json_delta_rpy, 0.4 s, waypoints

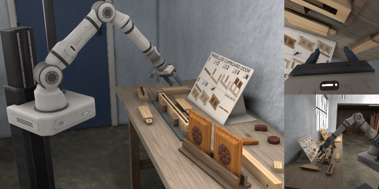R 350 643 107, 38 45 -81, -92 30 -26, 82. Base. Camera 1435 -1015 739, -59 74 -33, 79 62 -2

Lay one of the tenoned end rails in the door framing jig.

{"arm": {"position": {"x": -5.3, "y": 86.0, "z": -39.9}, "rotation": {"roll": 1.5, "pitch": 14.0, "yaw": -23.6}}, "base": {"forward": 0.1, "left": 0.0, "turn_left": 0.0}}
